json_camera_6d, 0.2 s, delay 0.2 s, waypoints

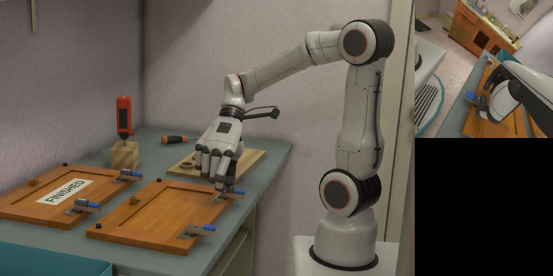R 45 139 1556, -7 98 19, -34 16 -93, 8, tips 24 46 151, 25 90 157, 9 61 105, -14 57 94, -30 55 84. Camera 1391, 3 -96 -26
{"arm": {"position": [0.045, 0.139, 1.556], "rotation": [0.938, 0.127, -0.321, -0.339, 0.159, -0.927], "gripper": 0.008, "thumb": [0.024, 0.046, 0.151], "index": [0.025, 0.090, 0.157], "middle": [0.009, 0.061, 0.105], "ring": [-0.014, 0.057, 0.094], "little": [-0.030, 0.055, 0.084]}}

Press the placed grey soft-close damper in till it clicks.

{"arm": {"position": [0.044, 0.136, 1.551], "rotation": [0.940, 0.116, -0.321, -0.336, 0.145, -0.931], "gripper": 0.016, "thumb": [0.023, 0.038, 0.160], "index": [0.025, 0.090, 0.157], "middle": [0.009, 0.062, 0.106], "ring": [-0.014, 0.057, 0.093], "little": [-0.030, 0.056, 0.084]}}
